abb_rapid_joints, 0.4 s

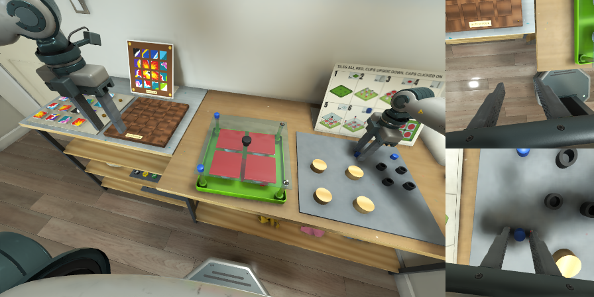R joints 77 54 -83 76 -96 84 -68, 667 -472 26, 0 0 -100, -100 1 0, 40. L joints 137 71 -122 127 109 -92 52, 431 388 257, 0 0 -100, 0 -100 0, 60. Torso joints 666. Base. Camera 131 13 587, 63 11 -76, 17 -99 0
T_ROB_R: MoveAbsJ [76.9,54.2,-83.1,76.2,-96.4,84.3,-67.6], vmax, fine, tool0;
T_ROB_R: g_MoveTo 39.9;
T_ROB_L: MoveAbsJ [137.4,70.8,-121.8,126.8,109.4,-92.2,52.0], vmax, fine, tool0;
T_ROB_L: g_MoveTo 60.1;
Set_torso [665.8];
Set_base [0.0,0.0,0.0];

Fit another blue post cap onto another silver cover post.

T_ROB_R: MoveAbsJ [76.7,54.2,-83.1,76.2,-96.5,84.0,-67.7], vmax, fine, tool0;
